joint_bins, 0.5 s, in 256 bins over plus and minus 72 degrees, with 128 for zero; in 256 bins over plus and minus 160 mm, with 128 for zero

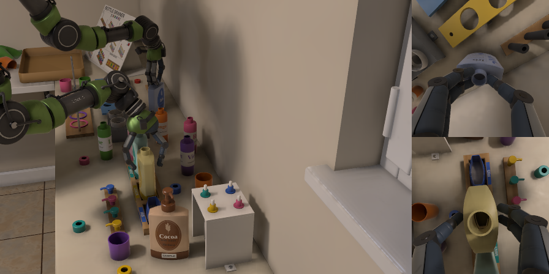R joints -36 -1 93 -41 -73 -146, 451 -92 112, -2 -40 -91, -100 1 2, 59, tips 0 -39 145, 12 38 146, -12 38 147. L joints 28 26 63 -17 -54 -152, 599 528 129, -2 -2 -100, 63 78 -3, 19, tips 0 18 145, 12 -18 146, -12 -17 147. Torso joints 837. Base. Camera 281 -1305 812, 25 86 -45, 96 -27 0

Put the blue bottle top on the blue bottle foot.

128 128 134 129 123 124 120 128 128 128 128 128 128 128 128 128 128 128 128 128 128 128 8 128 128 128 128 128 128 128 128 128 128 128 128 128
